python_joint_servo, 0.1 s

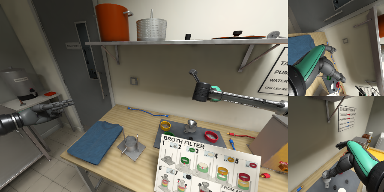R joints 101 68 -101 114 27 -100 142, 534 -418 429, 67 -24 -70, -5 -96 28, 96, tips 15 -12 123, 24 105 124, 6 106 125, -10 40 66, -21 39 60. L joints 9 29 25 111 83 -67 74, 499 288 456, 32 -94 9, -87 -26 41, 96, tips 15 12 123, 24 -105 124, 6 -106 125, -10 -40 66, -21 -39 60. Torso joints 445. Base. Camera 92 -15 683, 88 -11 -46, -12 -99 0
right.servo_j([1.758, 1.190, -1.761, 1.987, 0.465, -1.743, 2.483])
right.gripper.move(0.096)
right.move_thumb(0.015, -0.012, 0.123)
right.move_index(0.024, 0.105, 0.124)
right.move_middle(0.006, 0.106, 0.125)
right.move_ring(-0.010, 0.040, 0.066)
right.move_little(-0.021, 0.039, 0.060)
left.servo_j([0.164, 0.507, 0.428, 1.938, 1.445, -1.173, 1.284])
left.gripper.move(0.096)
left.move_thumb(0.015, 0.012, 0.123)
left.move_index(0.024, -0.105, 0.124)
left.move_middle(0.006, -0.106, 0.125)
left.move_ring(-0.010, -0.040, 0.066)
left.move_little(-0.021, -0.039, 0.060)
torso.move(0.445)
base.move(0.000, 0.000, 0.000)

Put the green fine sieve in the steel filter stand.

right.servo_j([1.757, 1.195, -1.761, 1.986, 0.464, -1.737, 2.482])
right.move_index(0.023, 0.106, 0.124)
left.servo_j([0.166, 0.507, 0.424, 1.941, 1.441, -1.172, 1.288])
left.move_index(0.023, -0.106, 0.124)
base.move(0.000, 0.000, 0.002)
